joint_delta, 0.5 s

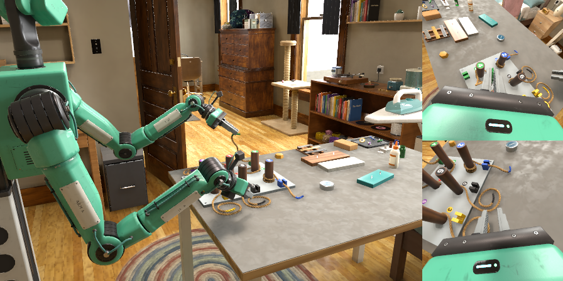R joints 13 0 5 107 23 -76 153, 645 -217 875, 70 33 -64, 43 -90 0, 22. L joints 39 12 -22 91 -142 69 -11, 753 91 1001, 65 -50 -57, -62 -79 -1, 6. Torso joints 661. Base. Camera 145 -1182 1420, 35 89 -31, 93 -37 -3

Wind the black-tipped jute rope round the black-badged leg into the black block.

R500500500500500501500500 L570396452308428405511494 B500500500
